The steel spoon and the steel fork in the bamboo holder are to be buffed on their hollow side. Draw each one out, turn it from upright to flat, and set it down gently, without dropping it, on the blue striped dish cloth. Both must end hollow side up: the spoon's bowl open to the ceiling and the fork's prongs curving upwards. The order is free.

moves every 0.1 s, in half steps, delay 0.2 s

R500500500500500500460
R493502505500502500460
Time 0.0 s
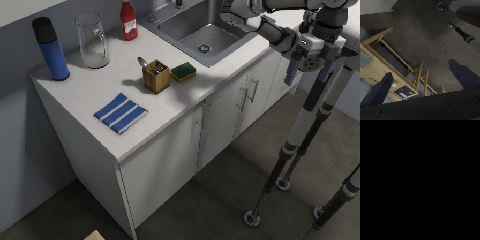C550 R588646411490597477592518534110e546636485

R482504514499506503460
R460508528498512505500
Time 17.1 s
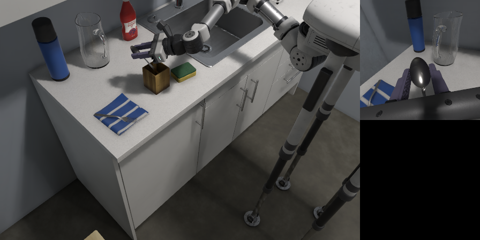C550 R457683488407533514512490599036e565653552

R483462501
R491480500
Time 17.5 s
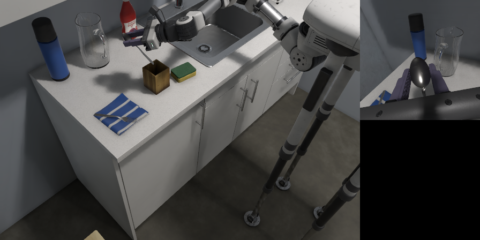C550 R452671488407533514511490599036e563652550

hold
hold
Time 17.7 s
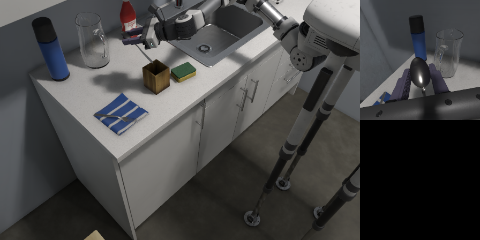C550 R451670488407533514512490599036e563652550

R497502493498500494500
R491506484497502488500
R483512470495502478500e466510467
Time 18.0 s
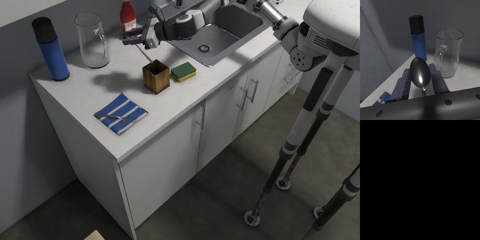C550 R451670488407533514512490599036e563652550

R478520459491504469500e450526454
R476534449489504464500e444524441
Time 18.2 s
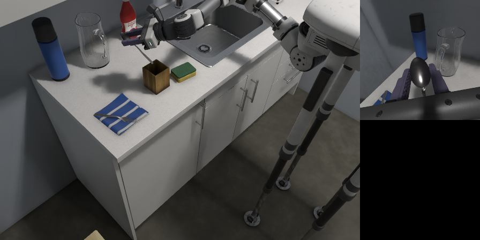C550 R450671487408536514511491599036e562651548

R476544445489504464500e446512432
R475556443490504461500e449516428
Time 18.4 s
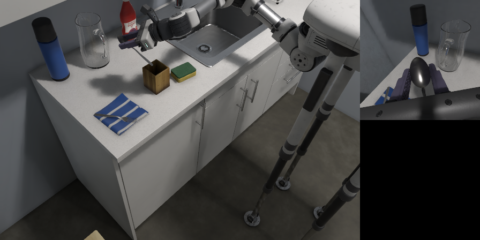C550 R449672484411543514512492599036e557654544

R476568445490504461500
R477582447490506461500
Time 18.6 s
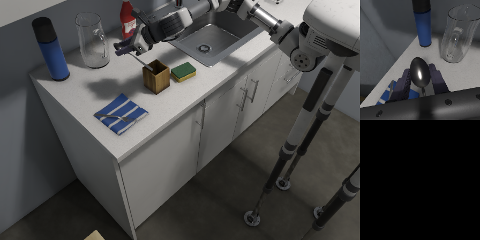C550 R446677478420558513513495599036e551655538

R477590447490506463500
R480596448491506465500
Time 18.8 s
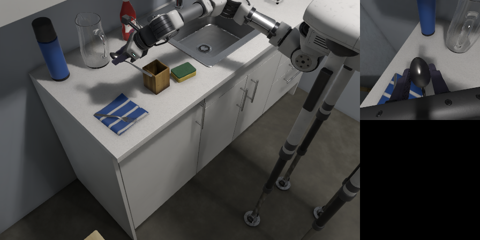C550 R443684472429569512513497599036e546658530

R481600452492506466500
R482600458494506470500
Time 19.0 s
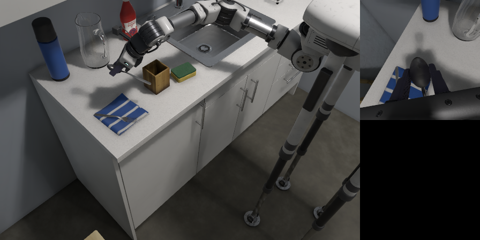C550 R441693466439579511515499599036e541661521

R484594463493504475500
R490582476496502482500
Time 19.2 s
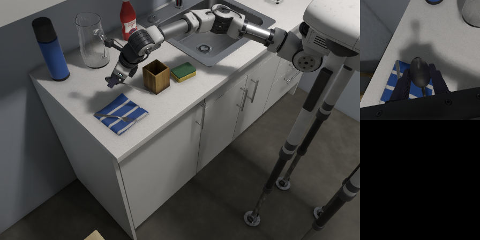C550 R439701462447584510517499599036e537666513

R494566487498502490500
R498548494
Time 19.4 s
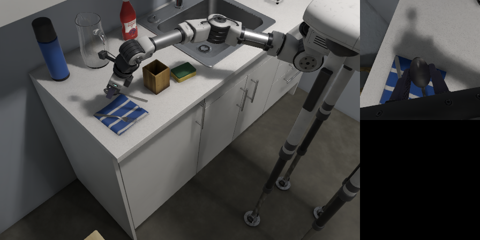C550 R437713457458591508519500598036e535670504

R500532500
R500520500
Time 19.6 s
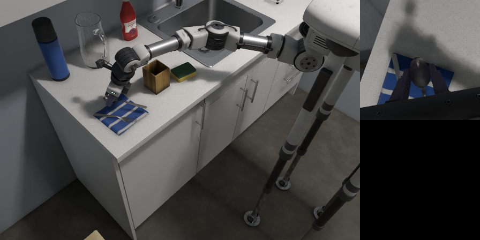C550 R436721456462592508519500598036e534674501

R501510502
R500504500
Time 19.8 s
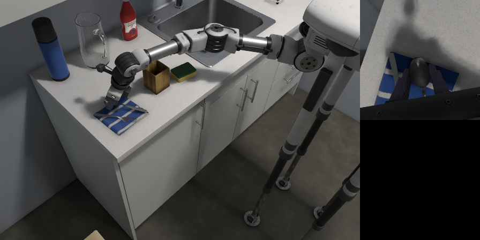C550 R436724455463592508520500598036e534676501

hold
hold
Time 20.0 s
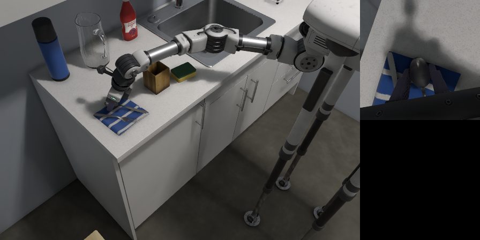C550 R436726455463592508520500598036e533676501

R500500500
R500502500
R500504500
R500506500
hold
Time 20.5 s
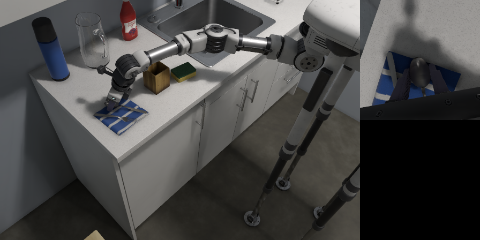C550 R436726455462592508520500598036e533676501

hold
R500506500500500500511
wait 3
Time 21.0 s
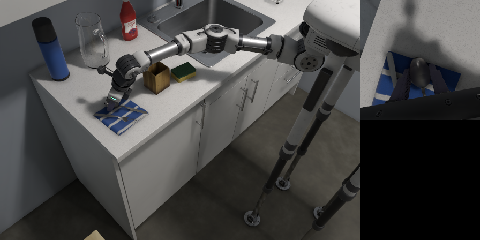C550 R436726455462592508520500598036e533676501

hold
hold
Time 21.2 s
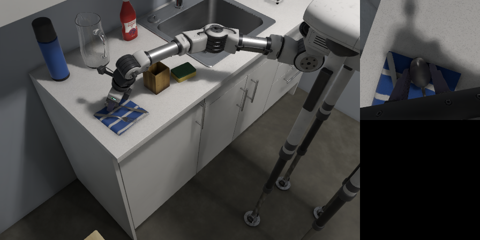C550 R436726455462592508520500598037e533676501

hold
hold
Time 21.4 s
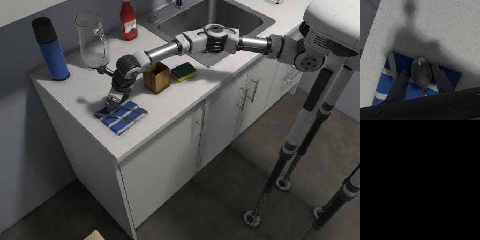C550 R436726455462592508520500598046e533676501

hold
R503494501
R504482500
R506464499
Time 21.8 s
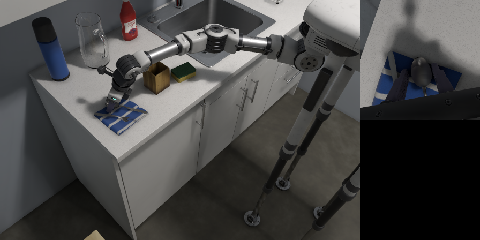C550 R436726455462592508520500598046e533676501

R510452498500500500524
R514444498498500505500
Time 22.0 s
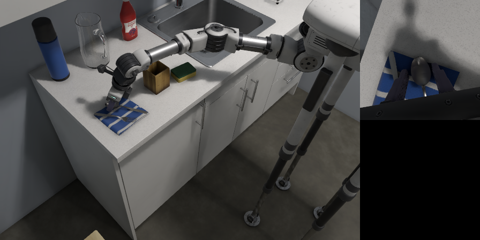C550 R437725456462592508520500598047e534676502

R517444499498498510500e510480539
R521446504495496518500e514486563
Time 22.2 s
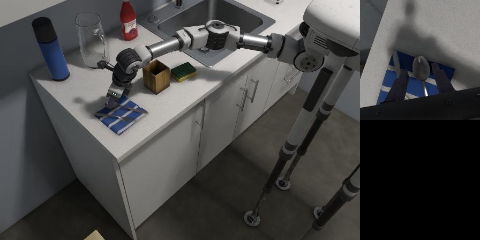C550 R438718455462592508520500598047e534673502

R526450504491494524500
R532452508488492532500
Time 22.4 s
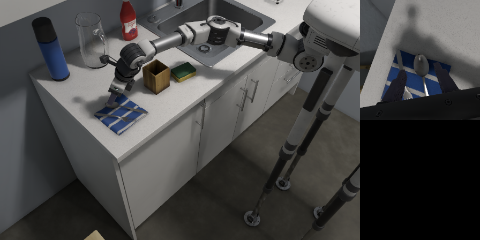C550 R440713455458590506519502598062e535671506

R535454506487492534500
R535456506488492533500
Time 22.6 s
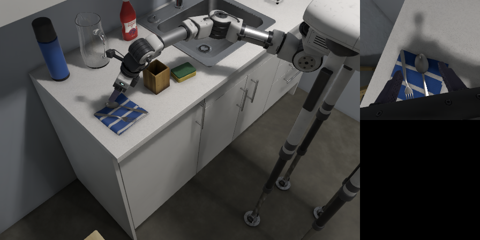C550 R443707456449586502516507598071e537670514

R533460505489492529500
R526470504492494521500
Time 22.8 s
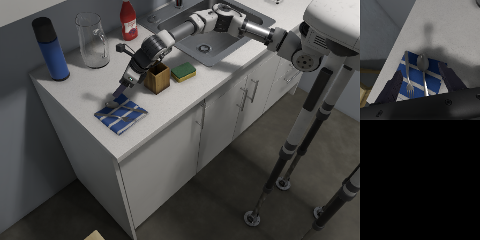C550 R446703457438579497512514598071e540669524

R517482504495496513500
R506490499497498508500
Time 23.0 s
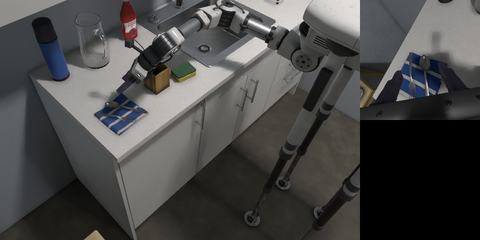C550 R450699457431572492508518598071e544668531

hold
R500500500
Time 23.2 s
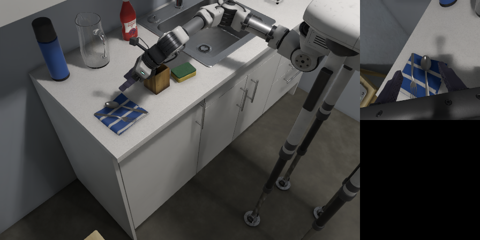C550 R451697457428569490506520598071e546668535

hold
hold
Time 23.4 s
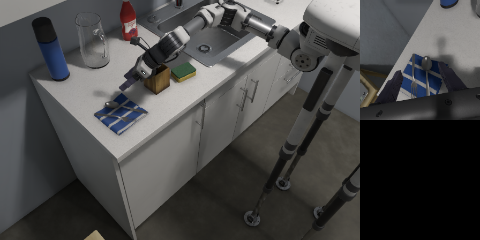C550 R451697457428568490506521598071e546668536

hold
hold
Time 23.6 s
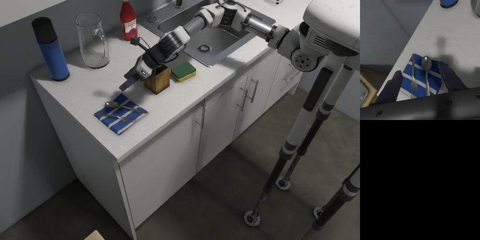C550 R451697457428568490506521598071e546668536

hold
hold
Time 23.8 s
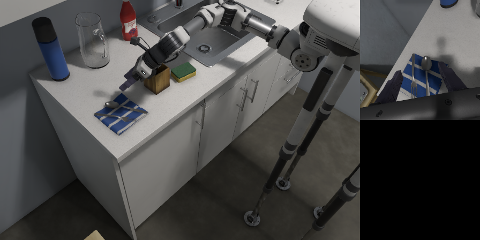C550 R451697457428568490506521598071e546668536

hold
hold
